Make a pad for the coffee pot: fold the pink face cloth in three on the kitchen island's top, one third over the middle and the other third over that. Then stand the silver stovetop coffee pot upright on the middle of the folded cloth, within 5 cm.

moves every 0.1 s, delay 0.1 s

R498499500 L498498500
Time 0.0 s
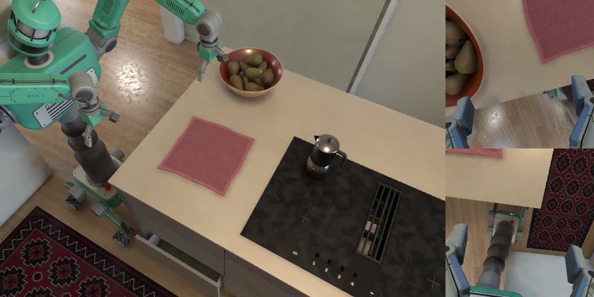C556 R395726425500600500442500419116e318646398 L488726499500600500442500419116e415646537

B502504502
B507515508
B514530516
B519544522
B522551526
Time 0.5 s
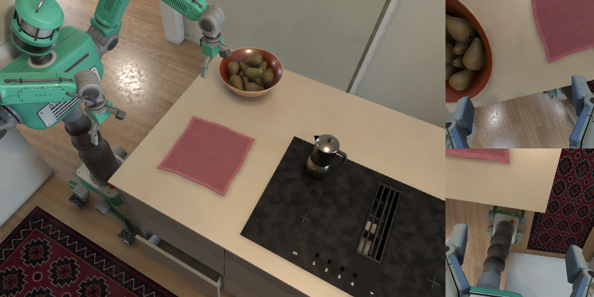C556 R402726429501600501444501417116e326646401 L493724506501600501444501417116e420646542

B523552527
L501500506 B521545524
B516533518
B508517510
hold
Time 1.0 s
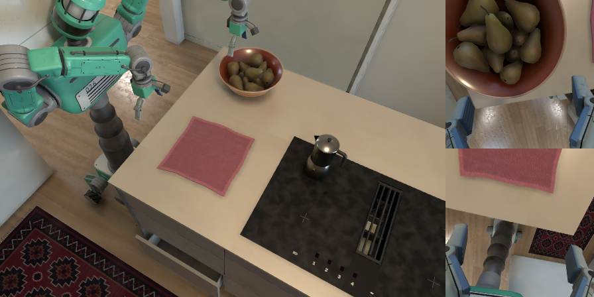C556 R433726455499600499451498413116e357646416 L517727539499600499451498413116e438646565

hold
hold
hold
hold
hold
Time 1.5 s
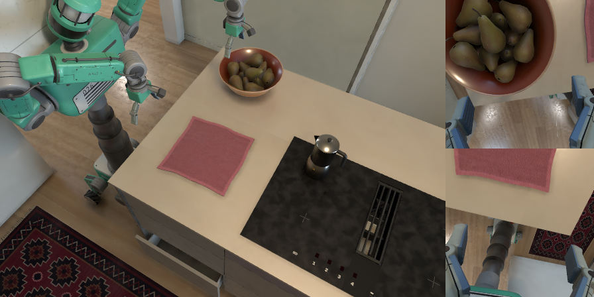C556 R429726449500600501451501413116e356646414 L513725533500600501451501413116e437645564

hold
hold
hold
hold
R507504489500500499489 L498502485500500499489 B500500500
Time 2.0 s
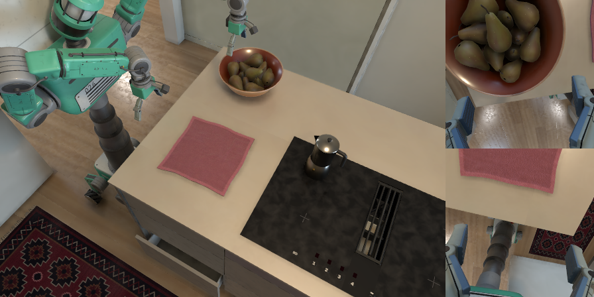C556 R431726453500600500451499413116e358646416 L515726537499600500451500413116e439646566

R518509483499500497478 L500508473499500497478
R528514477498500496500 L504514463498500496500
R533516474498499496468 L505516458498499496467
R535518471498499496500e525519492 L504517453498499496500
R537519468498499495489e526521491 L503519449497499495489
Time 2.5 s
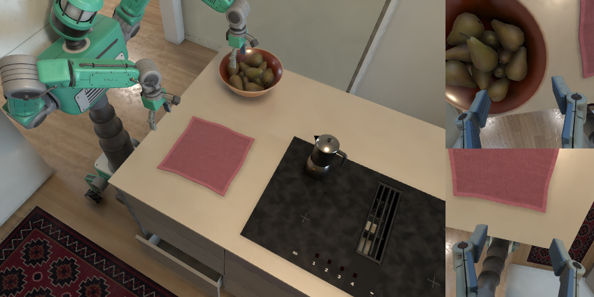C556 R444733442504600497452500412083e364650415 L517732520505600498452500412082e441649558

R539520468497500494500e526522493 L504520448497500494500
R539521468497500494489 L504521448497500494489
R539522469497499494500 L505521449497499495500
R539522468497499494489 L505522450497499495489
R539523469497499494500 L505522451497500495500
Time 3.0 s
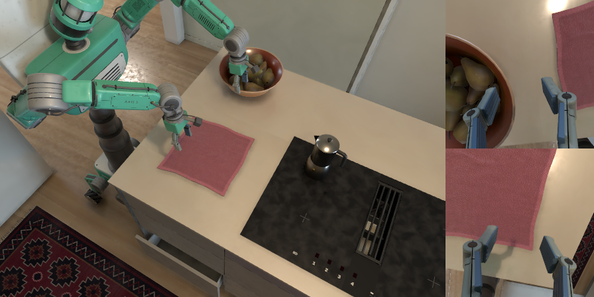C556 R464744425513599493453500412056e377661411 L519744493513599493453500412056e444657541

R538523469497500494489e526534494 L505523451497500494489
R538525470497500494500 L506524452497499494500
R537526470498500494500 L506526453497499495500
R537527471498499494500 L507527456497500495500
R535528474497499494500 L508528459497500495500
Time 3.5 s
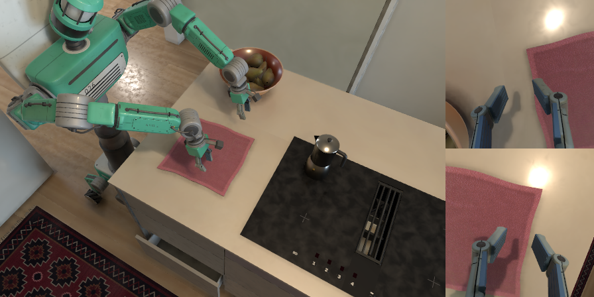C556 R485758409522597489453500412038e390678409 L523758468522597489454500411038e447671524

R530528478497499495500 L508528465497500495500
R526527482498500496500 L508527472498500496500
R519525488 L507525482
R512521493 L506521490
R506511497 L503512496
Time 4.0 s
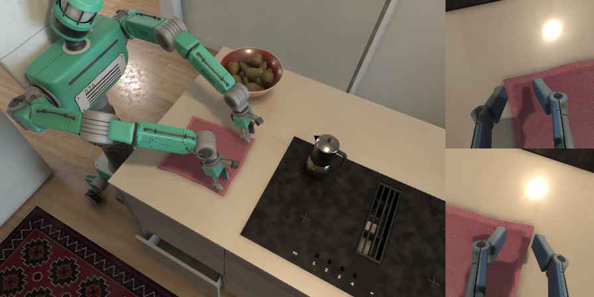C556 R499773398527595487454500411038e400698411 L527773452527595487454501411038e451691513

hold
hold
hold
hold
hold
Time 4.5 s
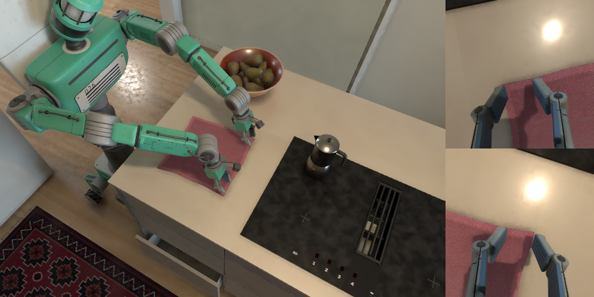C556 R500775397527595486454500411038e402702412 L528775451528595486454500411038e452694512

R498498502 L499498503
R497497502 L498497503
R497497502
hold
hold
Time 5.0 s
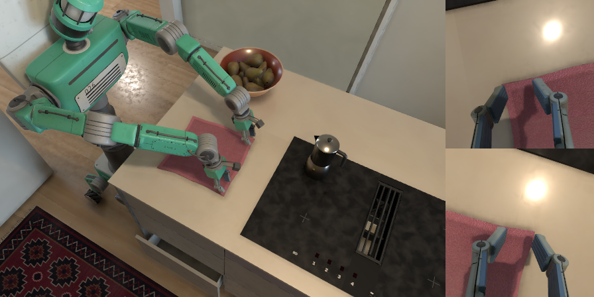C556 R500775398527595486454500411038e402701411 L528775451528595486454500411038e452694513

L499498502
R499502502 L499501502
R500509503 L500508503500499501500
R500515503500499501500 L501515503
R500517502 L502518503500499501500
R500515502 L500516502500500501500
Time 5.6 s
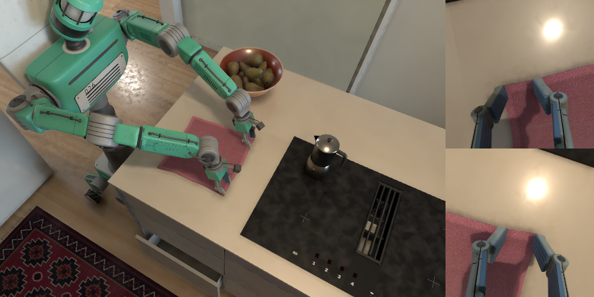C556 R500780398527595487455500411038e403704412 L528779452527595487455500411038e453697512

R498512502 L498512502
R498507501 L498507502
R497504501
hold
hold
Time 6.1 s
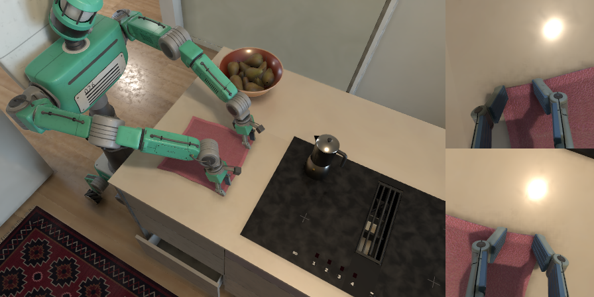C556 R501783398527595486455500411038e404708413 L528784452526596486455500411038e454700512

R498504501500500501490 L498503501500500500490
R499503502500500501490 L498502500500500500490
R499503504500500501490 L498502499500500501490
R500503505 L497502498
R500503504500500500490 L496502497500500500490
R500503505500500500490 L496502497500500500490
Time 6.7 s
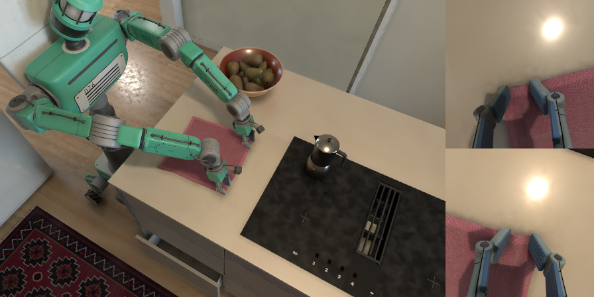C556 R501783399526595486455500411028e405708414 L528784451526596486455499411028e454701512

R500503505500500500490 L497502497500500500490
R500503505500500500490 L497502497500500500490
R499503504500500500491
R499503503501500500491
R499503502501500501491 L498502501500500501491
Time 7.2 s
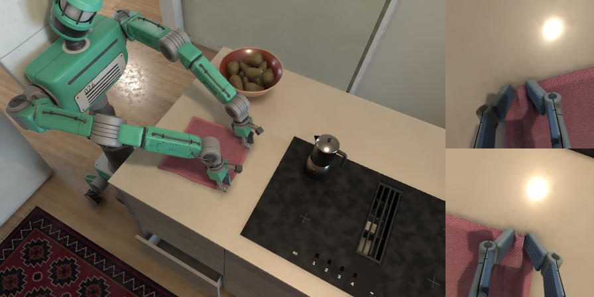C556 R502784401527595486455500411018e405709415 L527784450527595487455500411018e453702511

R499503502500500501493 L498502501500500501491
R498502501500500500495 L499501501500500500495
R498502501500500500495
hold
hold
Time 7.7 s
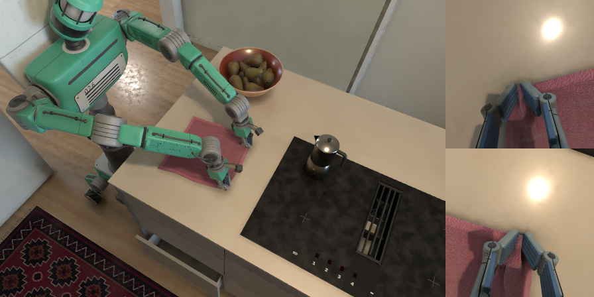C556 R502784401527595487455500411005e405709415 L527784449526595486454500411005e453702511

hold
Le508508505
R497502499500500500490 Le512508509
Le515509512
Le514510512
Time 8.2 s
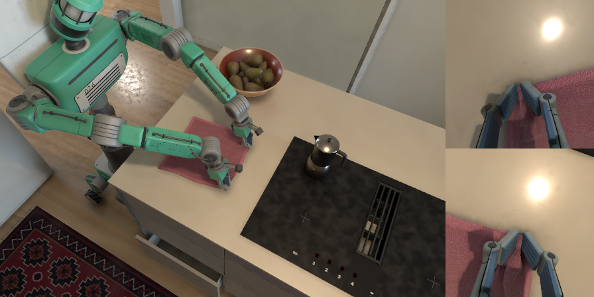C556 R502784401527595487455500411005e405709415 L527784449526595486454500411005e455702513

Le515512512
Le513512511
Le514514512
Le513515511
Le511515511
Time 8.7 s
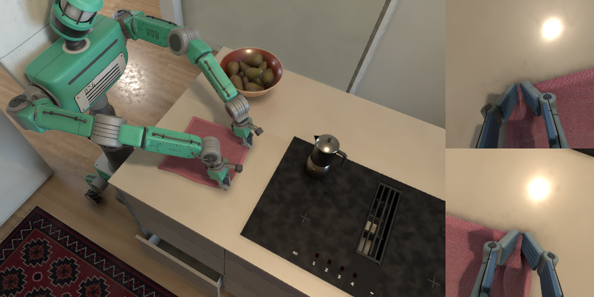C556 R502784401527595487455501411005e405709415 L527784449526595486454500411005e461703519

Le510516509
Le511520508
Le509519508
Re501513497 L500501503
Re501516494
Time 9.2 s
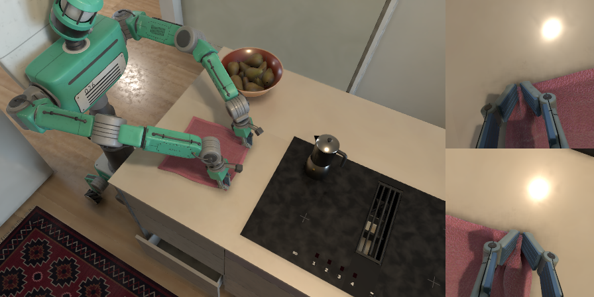C556 R502784401527595487455500411005e405709415 L527784449526595486454500411005e467708525

R497502499e500516494
Re501516495
R497500500 L499498503
R495491500498501498500e496497492 L497490504499499497500
R492482502497501495500 L494481505498499494500e503481512
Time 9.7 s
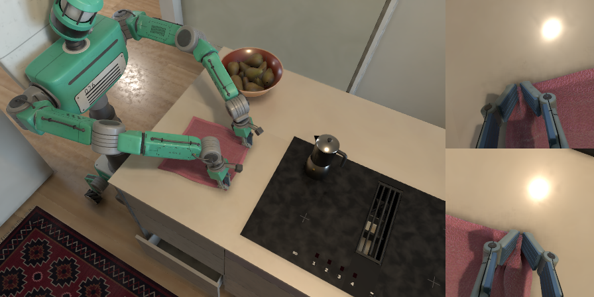C556 R502783401527595487455500411005e404712411 L527783449526595486455500411005e467708526

R488475504496500491500 L489474507496500492500e502470517
R483473507495500490500 L484473509495500490500
R479475509494500489500 L481476511495500489500
R477479510494500489500 L478479512495500488500
R474484511494501489500e484463502 L475484514495500488500
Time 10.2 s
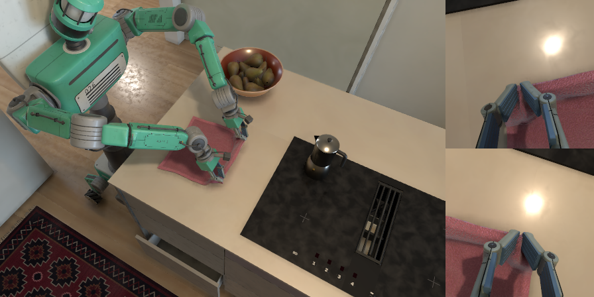C556 R495773405542588479455500411005e395694404 L520773453542588479455500411005e466690534

R473489512494501489500 L473489514495500489500e476463497
R472494512494500488500 L472495514495500489500e472469490
R472500512494500489500 L473501515495499489500e473477486
R473506511495501490500e496491505 L474506515495499489500e484488491
R475509511495501490500 L477509514495499490500e498499498
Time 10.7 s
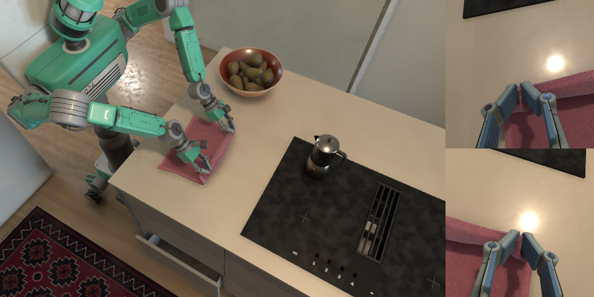C556 R482770412559575470455500411005e388675409 L507770460559575470455500411005e452670532

R479512510496501491500 L479512511496500492500e506506501
R482512508496500493500 L482512510497500493500e509510501
R485510507497500495500 L486510508497500494500e509511500
R488507505498501496510 L490507507498499496510
R492503502499501498507 L493504505499499498506
